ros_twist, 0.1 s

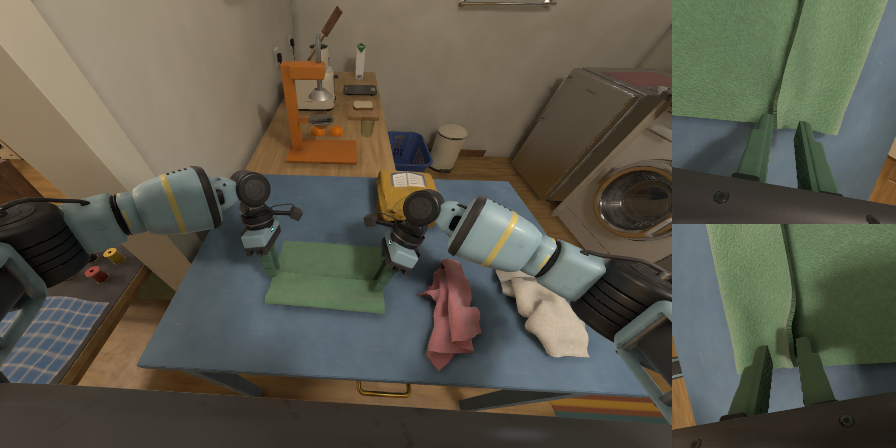R 453 -84 831, -36 35 -86, 92 -1 -39, 23. L 474 176 834, -38 -15 -91, -92 0 39, 20. Base. Head 3 48. Camera 182 4 1333, 67 3 -74, 5 -100 0

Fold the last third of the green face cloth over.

right_twist: {linear: {x: 0.060, y: -0.003, z: 0.002}, angular: {x: -0.27, y: -0.25, z: 0.08}}
right_gripper: {position: 0.024}
left_twist: {linear: {x: 0.055, y: -0.007, z: 0.001}, angular: {x: 0.10, y: -0.32, z: -0.04}}
left_gripper: {position: 0.020}
cmd_vel: {linear: {x: 0.000, y: 0.000}, angular: {z: 0.00}}
head: {pan: 0.00, tilt: 0.00}
